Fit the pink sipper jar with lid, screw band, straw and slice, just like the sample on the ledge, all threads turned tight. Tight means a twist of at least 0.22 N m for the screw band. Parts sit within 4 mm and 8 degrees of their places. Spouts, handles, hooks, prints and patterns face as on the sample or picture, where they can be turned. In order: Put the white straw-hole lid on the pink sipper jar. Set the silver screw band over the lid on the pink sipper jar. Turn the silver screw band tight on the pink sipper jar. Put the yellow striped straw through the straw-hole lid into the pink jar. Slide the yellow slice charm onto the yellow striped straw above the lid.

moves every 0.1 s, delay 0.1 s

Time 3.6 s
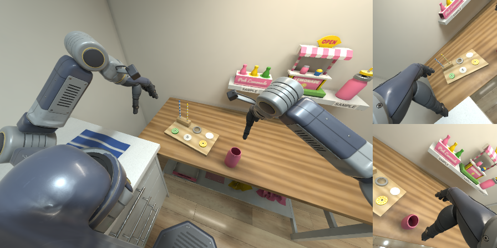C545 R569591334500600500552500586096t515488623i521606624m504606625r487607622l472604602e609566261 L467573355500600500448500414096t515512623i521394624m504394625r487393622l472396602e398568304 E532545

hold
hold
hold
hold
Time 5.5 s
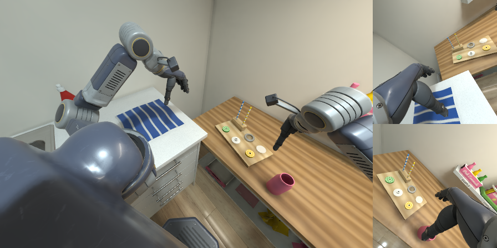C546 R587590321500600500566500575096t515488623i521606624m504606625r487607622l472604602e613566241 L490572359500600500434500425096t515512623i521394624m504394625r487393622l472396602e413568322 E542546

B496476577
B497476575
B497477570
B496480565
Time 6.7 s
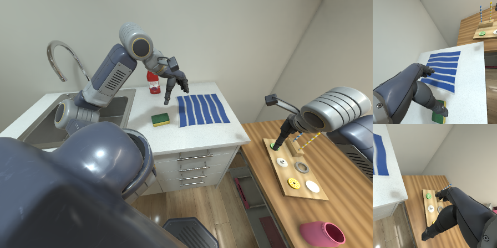C546 R586590321500600500566500575096t515488623i521606624m504606625r487607622l472604602e613566241 L490572360500600500434500425096t515512623i521394624m504394625r487393622l472396602e413568322 E542546

hold
hold
hold
hold
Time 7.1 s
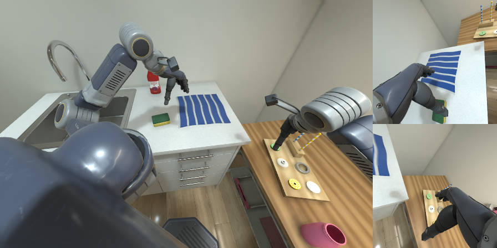C546 R586590321500600500566500575096t515488623i521606624m504606625r487607622l472604602e613566241 L490572360500600500434500425096t515512623i521394624m504394625r487393622l472396602e413568322 E542546

Rr500499500
Ri501500500m501500500r500480501l501492504
Ri502500500m502500500r501448487l503463506
Ri502500500r502438457l507439486
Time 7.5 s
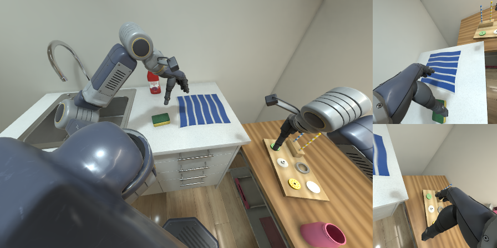C546 R586590321500600500566500575096t515488623i521606624m504606625r487601622l472603603e613566241 L490572360500600500434500425096t515512623i521394624m504394625r487393622l472396602e413568322 E542546

Rr502459447l506447460
Rl504474456
Rr501499488l500497474
Rr500500498l500500492
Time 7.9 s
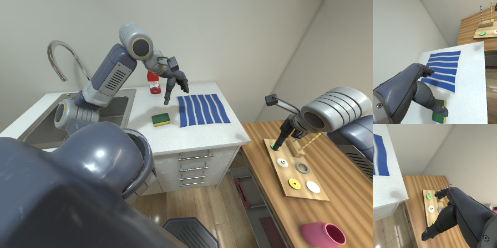C546 R586590321500600500566500575096t515488623i523606624m506606625r490540571l479538571e613566241 L490572360500600500434500425096t515512623i521394624m504394625r487393622l472396602e413568322 E542546

Rr500500498l501500498 E498500
Rr500500496l501500496 E484500
Rr500500498l500501497 E457500
Rr500500498l500500498 E424501
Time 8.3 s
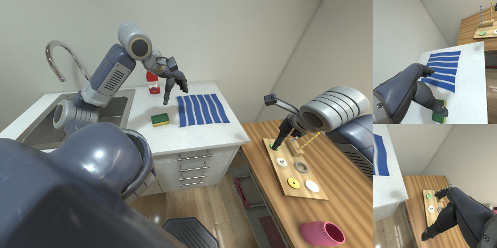C546 R583590324500600500564500577096t515488623i523606624m506606625r490540567l479539561e612566245 L485572359500600500436500423096t515512623i521394624m504394625r487393622l472396602e410568319 E540546

Rl500500499 E393501
E371502
E361502
E365502
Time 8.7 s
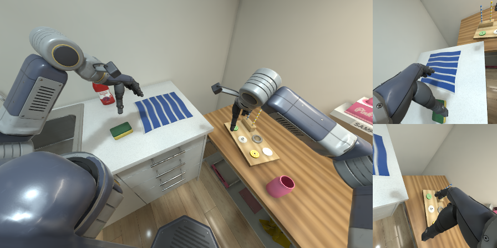C547 R541590348500600500530500596096t515488623i523606624m506606625r490540566l479539560e598566286 L438572344500600500470500404096t515512623i521394624m504394625r487393622l472396602e383567278 E518546

E381501
E409501
E444500
hold
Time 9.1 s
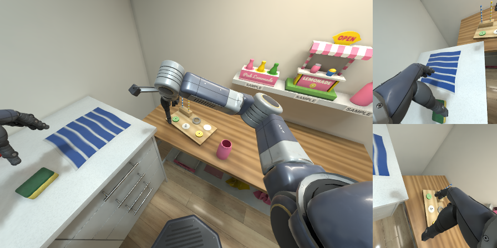C547 R475590352500600500476500597096t515488623i523606624m506606625r490540566l479539560e555566329 L388572295500600500524500403096t515512623i521394624m504394625r487393622l472396602e375567210 E487547

hold
hold
hold
hold
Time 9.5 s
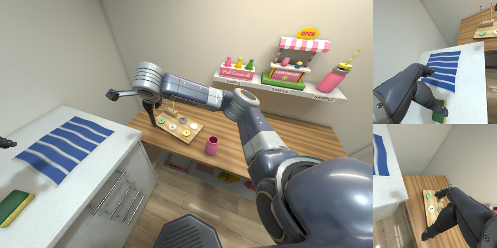C547 R463590349500600500467500594096t515488623i523606624m506606625r490540566l479539560e546566333 L382572284500600500533500406096t515512623i521394624m504394625r487393622l472396602e377567198 E481547

hold
Rt500503501i500494501m500497500 L509502501t500497501i500503501m500503500r500503500l500502501
Rt500511501i500485501m500488500 L518505504t500496501i500505501m500505500r500505500l500503502
Rt500512501i501486501 L530508507t500495501m500505500r500505500
Rt500513500i501489500m500488500 L539510509t500495501i500504500m500505500r500505500
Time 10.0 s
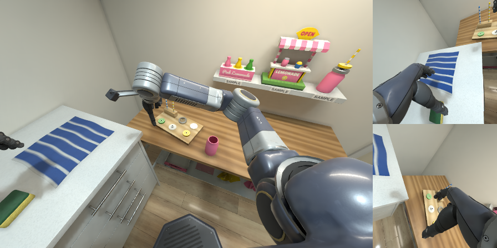C547 R463590349500600500467500594081t515497625i523592626m506596625r490540566l479539560e546566333 L389574286500600500533500406094t515508624i521399625m504398625r488398622l472398604e377568200 E481547

Rt500511500i500489500m500488500 L545512510t500491502i500504501m500502500l500503502e494492517
Rt500513500i500489500m500488500 L548514511t500498500i500502500m500502500l500502501e493489522
Rt500514500i500489500m501488500 L549514511t500493501i500504501m500502500l500502501e493487531
Rt500511500i500488500m501488500 L549514512t500487501i500507501m500504500e493483537
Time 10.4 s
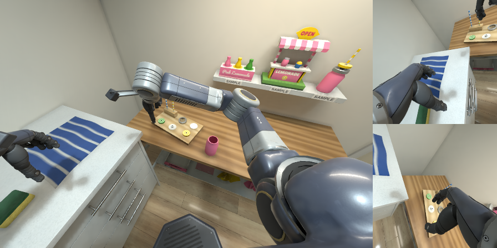C547 R463590349500600500467500594056t515510624i524580626m506584625r490540566l479539560e546566333 L407580290500600500533500406086t515502625i521403626m504401625r488401622l472401605e374564207 E481547

Rt500510500i500489500m500488500 L548514512501501497500t500503499i500499499m500501500
Rt500509500i500494500m500495500 L548514511501501494500i500496499m500499500
Rt500503500i500497500m500495500 L547513511502502490500
Rt500503500m500496500 L547514511502503487500e503509533
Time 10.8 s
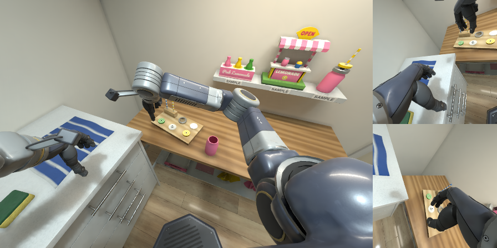C547 R463590349500600500467500594032t515523625i524569626m506572625r490540566l479539560e545566333 L431587297509600501531499405087t515503625i521402625m504402625r488401622l472401605e372560228 E481547

Rt500502499i500498499m500497499 L546514511502503486500e504512531
Rt501509498i499495499m500495499r500501498l500500498 L546514511503503486500e506517531
Rt500501500i500501500m500499500r500501500l501500500 L546515511503503487500e507520531
Rm500501501r500500501 L546515511502503487500e509521531
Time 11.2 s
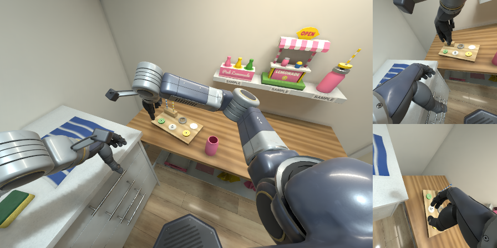C547 R463590349500600500467500594022t516528623i523566625m506567625r490540565l479539559e546566333 L452594302529596504526496403088t515504624i521401625m504402625r488401622l472401605e375566243 E481547

Rl500500501 L546514511502503486500e511523528
R501501500i500501500m500501500 L546515511503503486500e516526527
R503505504 L546515511503503487500e517528526
R505511510 L546515511503503486500e519530522
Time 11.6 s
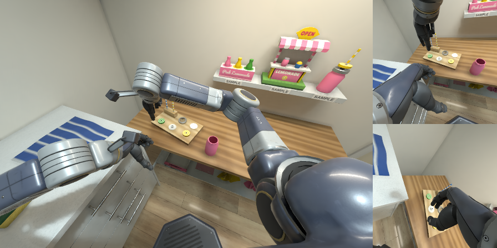C547 R463591349500600500467500594028t515525624i524569625m506568625r490540566l478539560e546566333 L470600307546588505521494402088t515504624i521401625m504402625r488401622l472401605e380574252 E481547

R507520517 L546515513503503486500e521532519
R509528523 L545515515503503487500e523533516
R511533528 L543516518503503487500e524532512
R512535530500499500500 L542516521503503486500e524531509
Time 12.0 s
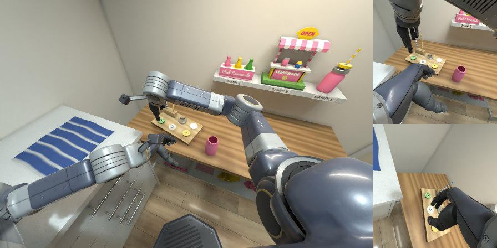C547 R467603360500600500467501594028t515525624i524569625m506568625r490540566l478539560e552573332 L493607314566575505514495401088t515505624i521401625m504402625r488401622l472401605e392591263 E481547

R512536530 L538516527503503486500e523528507
R512536530 L533515533503502486500e522524505
R512536530501500501500 L526515539502502486500
R511536530 L520517542503503486500
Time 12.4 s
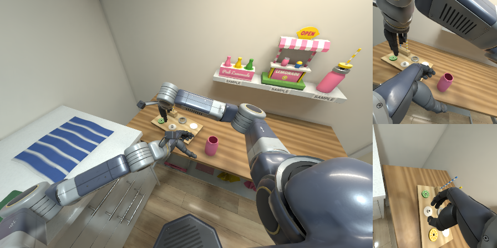C547 R471618372501600499466501594028t515525624i524569625m506568625r490540566l478539560e556579330 L508613326579561504508495400088t515505624i521401625m504402625r488401622l472401605e399599266 E481547

R510536528 L516524540503502486500
R509535525501499500500e500512496 L513533535503502487500
R508530519e499509497 L510541526503502487500
R505523512e498508497 L507543517503502487500
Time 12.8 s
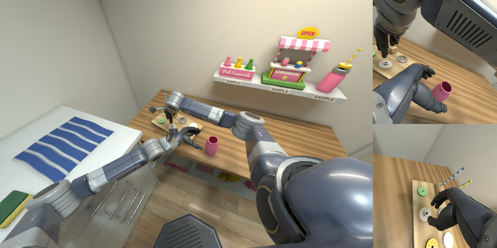C547 R475634385500600500465500594028t515525624i524569625m506568625r490540566l478539560e557586328 L517625342590544501502498400088t515505624i521401625m504402625r488401622l472401605e407604269 E481547

R502513505 L504537509502500492500
L501528506501499497500
L501516501
hold
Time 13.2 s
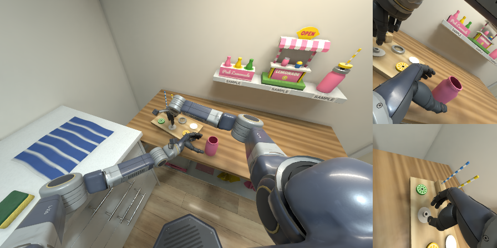C547 R476639387500600500465500594028t515525624i524569625m506568625r490540566l478539560e557588327 L519640345594534500500500400088t515505624i521401625m504402625r488401622l472401605e412602274 E481547

hold
hold
hold
hold
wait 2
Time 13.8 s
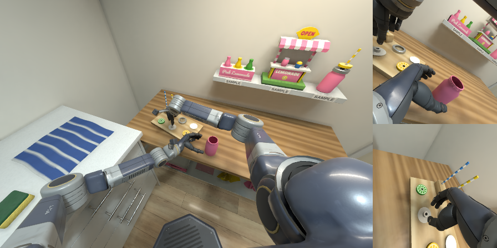C547 R476639387500600500465500594028t515525624i524569625m506568625r490540566l478539560e557588327 L519640346594535501501500400088t515505624i521401625m504402625r488401622l472401605e412603274 E481547

R500498498 L500498498
hold
hold
hold
L506502498
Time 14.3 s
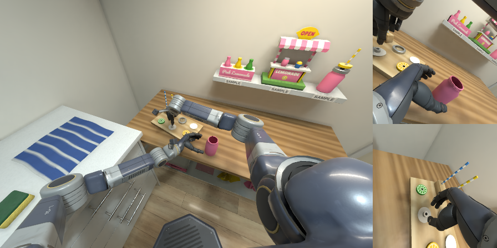C547 R476638387500600500465500594028t515525624i524569625m506568625r490540566l478539560e557588327 L519640345594535501501500400088t515505624i521401625m504402625r488401622l472401605e411603274 E481547

L513505498
L520508498
L523508499
L524509498
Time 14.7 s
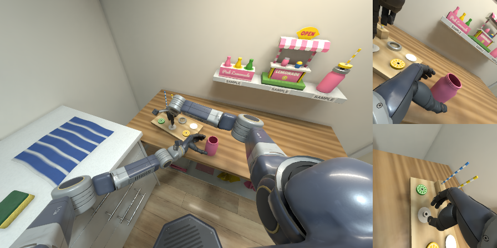C547 R476638387500600500465500594028t515525624i524569625m506568625r490540566l478539560e557588327 L527643345594534500501499400088t515505624i521401625m504402625r488401622l472401605e419608274 E481547

L522508498
L516505498
L510503499
hold
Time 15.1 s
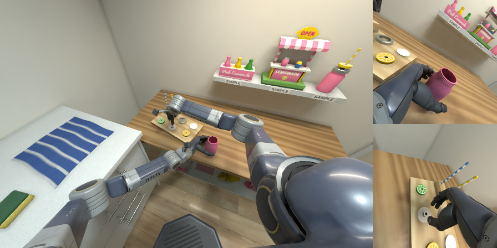C547 R476638387500600500465500594028t515525624i524569625m506568625r490540566l478539560e557588327 L534646345594535500501499400088t515505624i521401625m504402625r488401622l472401605e425612273 E481547

hold
hold
hold
R500506499 Lt500495500i500504500m500504500r500504500l500501501
R500514499 Lt500487500i500512500m500512500r500512500l501508503
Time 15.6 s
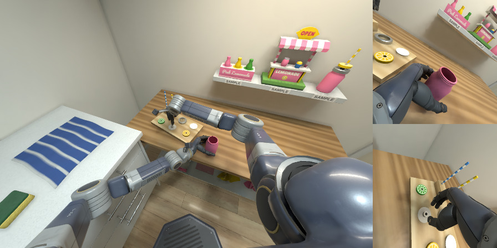C547 R476639387500600500465500594028t515525624i524569625m506568625r490540566l478539560e557589327 L534646345594535501501500400088t515504624i521402625m504402625r488401622l472401605e426613273 E481547

R499520499 Li500512500m500512500r500512500l501509504
R499522499 Lt500488500i500511500m500512500r500512500l500512502
R499518499 Lt500488500i500512500m500512500r500512500l499511500
R500511499500500500500 Lt500501500i500512500m500499500r500512500l500511500
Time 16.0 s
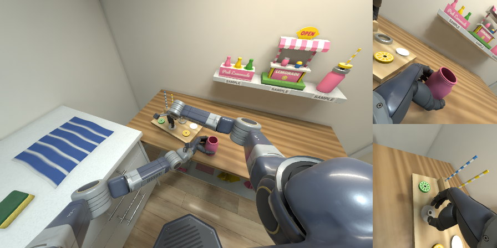C547 R476648387500600500465500594028t515525624i524569625m506568625r490540566l478539560e555593325 L534646345594535501501500400062t515492624i521416626m504415625r488416622l473415610e426613273 E481547

R500505498 Lt500485499i500504499m500502499r500501500l500501500
Lt501467495i500509499m500504499r500502499
Lt503453489i500515498m500510498r500502499
Lt502459490i499519497m500511498
